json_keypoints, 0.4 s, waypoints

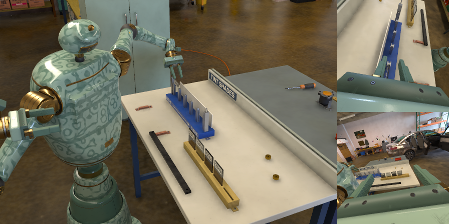R 255 -350 478, 59 81 -7, 81 -58 3, 110. L 138 656 191, 57 -47 -68, -63 -78 1, 32. Base. Camera 1016 -932 1025, -44 74 -51, 86 50 -2
{"right": {"points": [184.3, -446.6, 486.3, 201.9, -311.7, 475.8, 307.2, -387.8, 480.1]}, "left": {"points": [70.4, 711.8, 272.2, 122.1, 635.5, 191.0, 154.8, 676.2, 190.4]}, "base": [0.0, 0.0, 0.000]}

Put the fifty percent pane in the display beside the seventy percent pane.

{"right": {"points": [184.6, -446.6, 486.1, 202.1, -311.7, 475.7, 307.5, -387.7, 479.9]}, "left": {"points": [162.4, 599.2, 268.8, 215.3, 521.4, 189.8, 248.4, 561.9, 189.3]}}
